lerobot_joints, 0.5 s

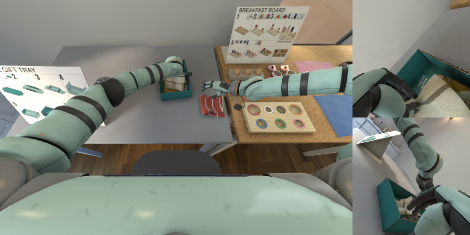R joints 81 71 -111 109 67 15 4, 459 -160 922, 20 36 -91, 46 79 41, 47, tips 13 9 105, 18 69 106, 3 69 106. L joints 70 12 -69 52 44 -69 92, 637 6 865, 12 1 -99, -99 -8 -12, 0, tips 10 -38 101, 17 -48 105, 5 -51 106. Torso joints 296. Base. Head 0 60. Camera 96 -1 1403, 43 0 -90, 0 -100 0
{"right_j1.pos": 80.6, "right_j2.pos": 71.0, "right_j3.pos": -111.4, "right_j4.pos": 109.4, "right_j5.pos": 67.3, "right_j6.pos": 15.3, "right_j7.pos": 4.1, "right_grip.pos": 59, "right_thumb_x.pos": 12.7, "right_thumb_y.pos": 9.1, "right_thumb_z.pos": 104.7, "right_index_x.pos": 17.9, "right_index_y.pos": 69.2, "right_index_z.pos": 105.8, "right_middle_x.pos": 3.4, "right_middle_y.pos": 69.0, "right_middle_z.pos": 105.7, "left_j1.pos": 69.7, "left_j2.pos": 12.2, "left_j3.pos": -68.7, "left_j4.pos": 52.2, "left_j5.pos": 43.6, "left_j6.pos": -69.3, "left_j7.pos": 92.5, "left_grip.pos": 0, "left_thumb_x.pos": 9.7, "left_thumb_y.pos": -37.7, "left_thumb_z.pos": 101.0, "left_index_x.pos": 16.6, "left_index_y.pos": -48.0, "left_index_z.pos": 104.7, "left_middle_x.pos": 4.6, "left_middle_y.pos": -51.2, "left_middle_z.pos": 105.8, "t1.pos": 296.0, "forward.pos": 0.0, "left.pos": 0.0, "turn_left.pos": 0.0, "pan.pos": 0.0, "tilt.pos": 60.3}

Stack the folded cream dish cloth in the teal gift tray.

{"right_j1.pos": 80.6, "right_j2.pos": 71.0, "right_j3.pos": -111.4, "right_j4.pos": 109.4, "right_j5.pos": 67.3, "right_j6.pos": 15.4, "right_j7.pos": 4.1, "right_grip.pos": 59, "right_thumb_x.pos": 12.7, "right_thumb_y.pos": 9.0, "right_thumb_z.pos": 104.7, "right_index_x.pos": 17.9, "right_index_y.pos": 69.4, "right_index_z.pos": 105.8, "right_middle_x.pos": 3.5, "right_middle_y.pos": 69.2, "right_middle_z.pos": 105.7, "left_j1.pos": 70.5, "left_j2.pos": 9.4, "left_j3.pos": -68.6, "left_j4.pos": 43.5, "left_j5.pos": 46.1, "left_j6.pos": -62.7, "left_j7.pos": 84.9, "left_grip.pos": 0, "left_thumb_x.pos": 16.3, "left_thumb_y.pos": -58.8, "left_thumb_z.pos": 89.7, "left_index_x.pos": 16.0, "left_index_y.pos": -29.6, "left_index_z.pos": 95.4, "left_middle_x.pos": 4.3, "left_middle_y.pos": -38.0, "left_middle_z.pos": 99.3, "t1.pos": 296.0, "forward.pos": 0.2, "left.pos": 0.0, "turn_left.pos": 0.0, "pan.pos": 0.0, "tilt.pos": 60.3}
